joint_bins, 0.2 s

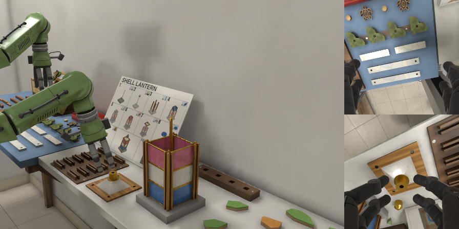R joints -17 -25 41 92 135 116 76, 442 -115 90, 25 -3 -97, 15 99 0, 38, tips 18 -27 146, 18 27 146, -18 27 147, -18 -27 147. L joints 36 -35 87 66 73 -163 127, 359 402 224, 0 0 -100, 0 -100 0, 126, tips 18 74 147, 18 -74 147, -18 -74 147, -18 74 147. Torso joints 842. Base. Camera 158 -1080 561, 45 84 -30, 88 -47 1

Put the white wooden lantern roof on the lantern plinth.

129 134 118 122 135 114 136 75 128 128 128 128 128 128 128 128 128 128 128 128 128 129 128 128 128 128 128 255 128 128 128 128 128 128 128 128 128 128 128 128 128 128 128 128
